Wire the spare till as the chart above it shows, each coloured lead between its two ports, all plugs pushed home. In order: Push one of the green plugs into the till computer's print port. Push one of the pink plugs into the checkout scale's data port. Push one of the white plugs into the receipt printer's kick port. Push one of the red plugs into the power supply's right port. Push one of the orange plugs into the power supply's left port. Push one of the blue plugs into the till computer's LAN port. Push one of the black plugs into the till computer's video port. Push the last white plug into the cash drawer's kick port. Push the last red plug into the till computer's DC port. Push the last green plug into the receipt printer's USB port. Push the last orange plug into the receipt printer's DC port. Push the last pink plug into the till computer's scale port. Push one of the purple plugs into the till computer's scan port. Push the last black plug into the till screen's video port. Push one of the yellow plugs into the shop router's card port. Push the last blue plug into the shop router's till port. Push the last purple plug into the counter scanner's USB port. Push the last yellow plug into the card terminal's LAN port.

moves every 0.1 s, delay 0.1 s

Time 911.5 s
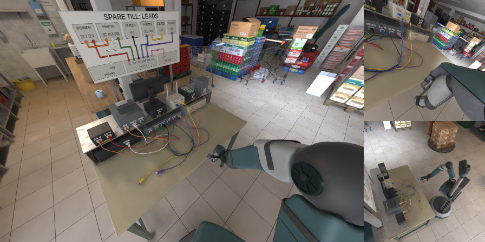C542 R548664349476597510534499594018t515524624i515570625m506544574e554542265 E532542

B520502585
B520502585
B519502584
B519502582
B518502578
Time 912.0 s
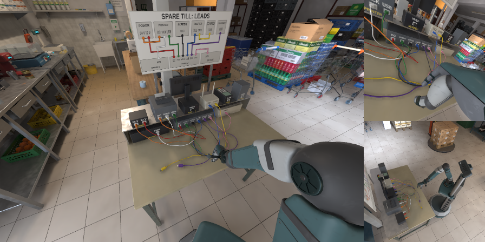C542 R548664349476597510534499594018t515524624i515570625m506544574e554542265 E532542

B517501573
B516501567
B515501562
B513501555
R501500500 B511501546
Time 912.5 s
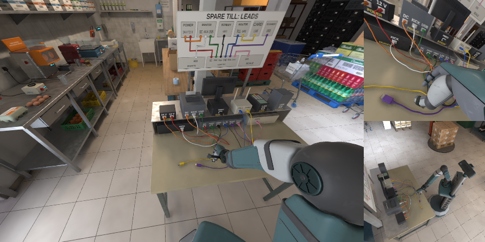C542 R548664349476597510534499594018t515524624i515570625m506544574e554542265 E532542

B509501537
B506501527
B504501517
R501499499 B502500508
R501500500
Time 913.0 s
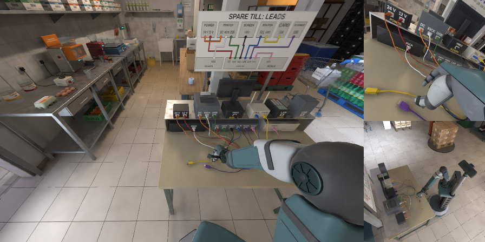C542 R549664349477597510534499594018t515524624i515570625m506544574e553542266 E532542

hold
hold
R499505499
R499510498
R498516498500500501500
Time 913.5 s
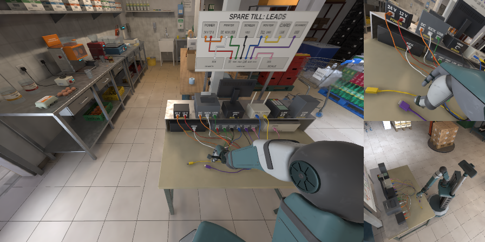C542 R548665349476597510534499594018t515524624i515570625m506544574e553542266 E532542

R497519498
R496525496500500501500
R495530495500500501500
R495529496500500501500
R495525497500500501500
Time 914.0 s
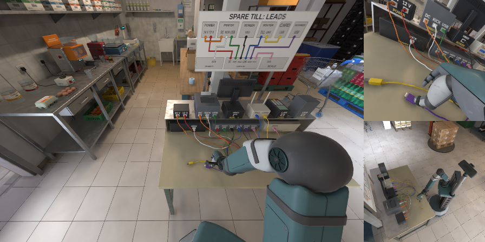C542 R546678347475596510534499594018t515524624i515570625m506544574e553547276 E532542

R496519497
R498515497500500501500
R499511498
R499508499
R499505499
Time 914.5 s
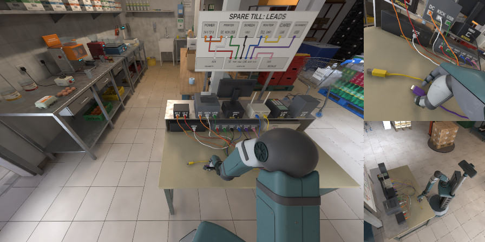C542 R545687346474596510534500594018t515524624i515570625m506544574e552553284 E532542

hold
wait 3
Rt501504500i500495500
hold
Rt500504500i500495500
Rt500503500i500495500
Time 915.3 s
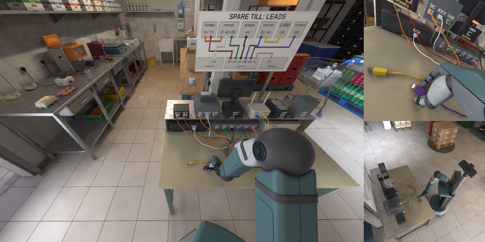C542 R545688346474596510534500594014t515526624i515567625m506544574e552554285 E532542

Rt500503500i500495500
Rt500503500i500495500
Rt500504500i501495500
Ri501495500
Rt499499500i500499500
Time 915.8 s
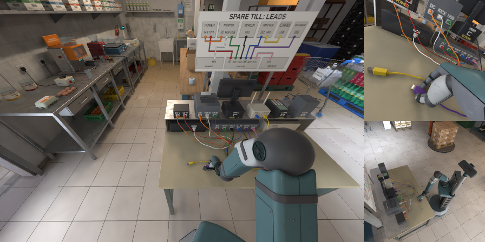C542 R545688346474596510534500594007t516530624i516560626m506544574e552554285 E532542

Rt500504499i500495498m500500499
Rt500508498i501491497m500500497
Rt501512497i502489496
R501501500501503503500m500500497
R502501500503509507500t501513496i502489496m500500497
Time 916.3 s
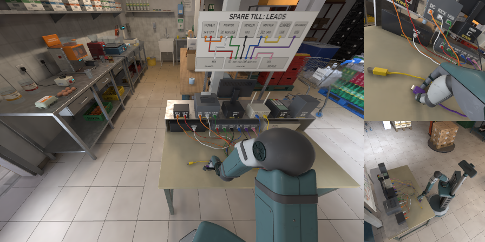C542 R545687346474596510534500594005t516530624i516558625m506544572e552554285 E532542

R503501499504512510500t501512497m500500497
R503502499505513510500m500500497
R503502498506512511500t501508498i501493498m500500497
R503502498507512511500t500507498i500494498m500500497
R503503499508511511500t501508498i501492498m500500497
